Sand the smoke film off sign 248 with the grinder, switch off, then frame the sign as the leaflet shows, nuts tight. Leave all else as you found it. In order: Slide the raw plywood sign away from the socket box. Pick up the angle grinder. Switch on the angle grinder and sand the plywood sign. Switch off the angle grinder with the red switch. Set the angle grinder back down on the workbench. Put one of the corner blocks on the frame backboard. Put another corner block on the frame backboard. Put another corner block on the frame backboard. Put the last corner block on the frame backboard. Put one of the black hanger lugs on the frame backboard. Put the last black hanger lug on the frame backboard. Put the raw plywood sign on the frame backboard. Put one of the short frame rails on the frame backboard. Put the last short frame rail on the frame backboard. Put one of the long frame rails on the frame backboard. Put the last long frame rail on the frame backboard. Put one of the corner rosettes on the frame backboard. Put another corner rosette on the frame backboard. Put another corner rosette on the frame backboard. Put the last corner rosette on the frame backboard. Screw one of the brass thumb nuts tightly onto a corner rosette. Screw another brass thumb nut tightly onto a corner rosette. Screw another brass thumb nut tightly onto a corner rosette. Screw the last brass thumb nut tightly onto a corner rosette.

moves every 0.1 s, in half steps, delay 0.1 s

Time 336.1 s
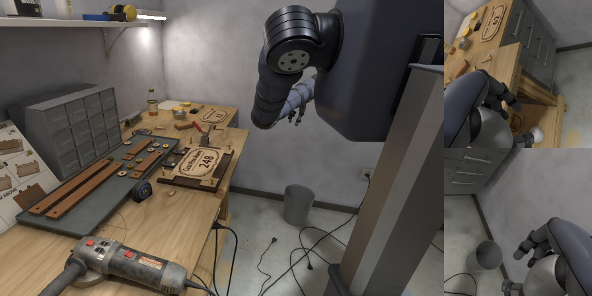C526 R660598546507600503462500593017t515524625i515569626m506544574r491540566l479539560e702535452 L589597520495600496537499407017t515476624i515431625m507456575r490459566l478460559e539567449

R497498501 L496500501 B500500488
R495498502 B501500498
L496500501 B506500509
B514500521
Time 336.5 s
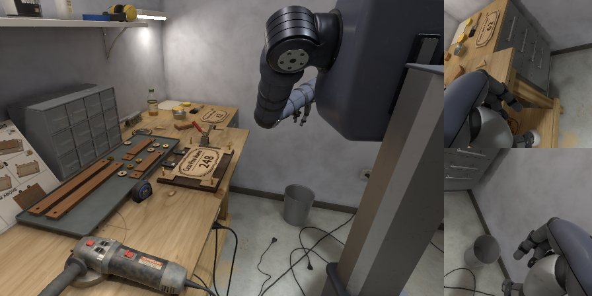C526 R662598545507600503464500593017t515524625i515569626m506544574r491540566l479539560e704535450 L592597521495600497536499407017t515476624i515431625m507456575r490459566l478460559e541567450

R496502505 L496502505500498500500 B522501534
R495506509 L495504507 B529501545
B535502553
L494502504 B540502561
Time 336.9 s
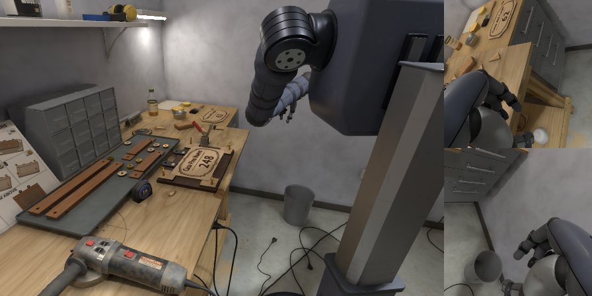C526 R642598562507600504453500589017t515524625i515569626m506544574r491540566l479539560e695535470 L575597530495600496547499412017t515476624i515431625m507456575r490459566l478460559e533568454

R494498500 B544503568
B547503572
B549503574
B549504574
